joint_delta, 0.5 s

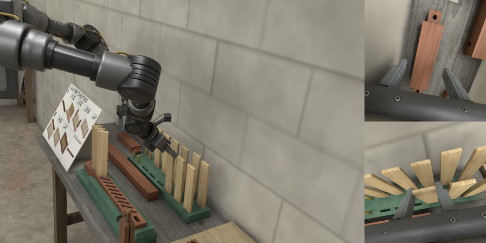R joints 82 19 -124 95 -22 -49 -46, 629 -98 206, 70 18 -69, 24 -97 0, 41. L joints 74 35 -125 52 -39 22 -137, 583 417 87, 3 -17 -98, -97 -23 1, 72. Torso joints 918. Base. Camera 214 -1238 790, 34 87 -35, 94 -33 10

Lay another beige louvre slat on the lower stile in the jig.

R560576488675550526359489 L500499500500500500500500 B500500500
